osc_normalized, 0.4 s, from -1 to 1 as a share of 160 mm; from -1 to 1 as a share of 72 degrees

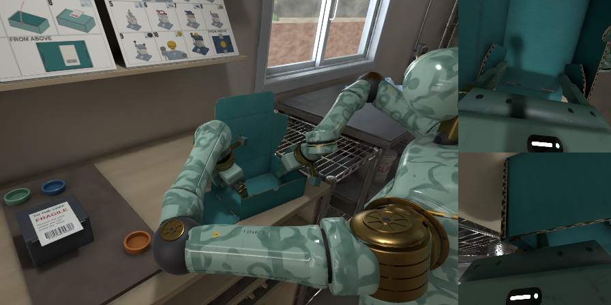R 510 -59 28, 58 -10 -81, 17 99 0, 9. L 527 136 30, -5 -37 -93, -99 17 -1, 109. Base. Camera 56 618 521, 64 -61 -47, -67 -74 5

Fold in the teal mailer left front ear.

[0.000, 0.000, 0.000, 0.000, 0.000, 0.000, 0.92, 0.018, 0.123, 0.039, 0.003, 0.000, 0.001, -0.77, 0.000, 0.000, 0.000]
